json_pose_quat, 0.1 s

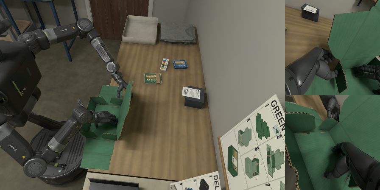R 468 -42 816, 1 0 -100, 81 59 1, 81, tips 15 -3 124, 21 94 126, 4 93 125, -13 95 122, -27 95 107. L 557 114 848, -10 -81 -58, -98 -1 19, 36, tips 13 -22 124, 21 -72 125, 4 -74 126, -12 -74 122, -28 -76 109. Base. Camera 700 -602 1822, -2 62 -78, 100 9 4
{"right": {"position": [0.468, -0.042, 0.816], "rotation": [0.006, 0.455, 0.890, 0.004], "gripper": 0.081, "thumb": [0.015, -0.003, 0.124], "index": [0.021, 0.094, 0.126], "middle": [0.004, 0.093, 0.125], "ring": [-0.013, 0.095, 0.122], "little": [-0.027, 0.095, 0.107]}, "left": {"position": [0.557, 0.114, 0.848], "rotation": [0.375, 0.662, -0.593, 0.262], "gripper": 0.036, "thumb": [0.013, -0.022, 0.124], "index": [0.021, -0.072, 0.125], "middle": [0.004, -0.074, 0.126], "ring": [-0.012, -0.074, 0.122], "little": [-0.028, -0.076, 0.109]}, "base": [0.000, 0.000, 0.000]}

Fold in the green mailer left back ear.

{"right": {"position": [0.466, -0.044, 0.806], "rotation": [0.001, 0.456, 0.890, 0.000], "gripper": 0.078, "thumb": [0.015, 0.001, 0.124], "index": [0.021, 0.093, 0.126], "middle": [0.004, 0.094, 0.126], "little": [-0.028, 0.096, 0.107]}, "left": {"position": [0.557, 0.082, 0.852], "rotation": [0.423, 0.646, -0.561, 0.299], "gripper": 0.019, "thumb": [0.015, -0.030, 0.124], "index": [0.021, -0.061, 0.125], "middle": [0.004, -0.062, 0.125], "ring": [-0.012, -0.062, 0.122], "little": [-0.028, -0.065, 0.109]}}
